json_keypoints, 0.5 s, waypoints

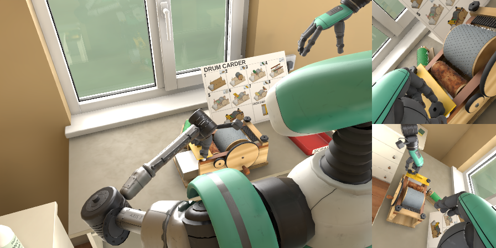R 477 -335 1280, -1 1 -100, 28 96 1, 96, tips 15 -12 123, 21 106 124, 4 106 125, -13 107 122, -28 104 102. L 473 70 995, 0 1 -100, -97 26 0, 12, tips 16 -29 125, 15 -67 125, 7 -45 71, -10 -40 64, -21 -39 58. Base. Camera -216 330 1655, 77 -23 -59, -32 -95 -5
{"right": {"points": [478.1, -336.7, 1400.3, 461.0, -391.0, 1279.8, 493.6, -279.7, 1280.9], "thumb": [14.9, -12.1, 123.1], "index": [21.1, 105.7, 124.2], "middle": [4.0, 106.3, 125.3], "ring": [-12.5, 106.7, 121.6], "little": [-28.2, 104.4, 102.2]}, "left": {"points": [473.1, 69.0, 1114.9, 457.9, 74.3, 994.9, 488.9, 66.0, 994.9], "thumb": [16.2, -28.6, 124.8], "index": [14.9, -66.8, 125.0], "middle": [6.7, -44.5, 71.1], "ring": [-10.0, -40.5, 64.2], "little": [-21.2, -39.3, 58.1]}, "base": [0.0, 0.0, 0.000]}

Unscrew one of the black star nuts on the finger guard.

{"right": {"points": [476.8, -337.3, 1401.3, 459.8, -390.9, 1280.4, 493.1, -279.8, 1282.1]}, "left": {"points": [472.3, 68.8, 1115.7, 458.3, 74.0, 995.6, 488.2, 66.2, 995.8], "thumb": [-1.5, -31.0, 124.5], "index": [30.4, -65.1, 125.1], "middle": [6.6, -44.5, 70.3], "ring": [-10.1, -40.5, 63.8], "little": [-20.8, -39.4, 58.1]}, "base": [0.0, 0.1, 0.000]}
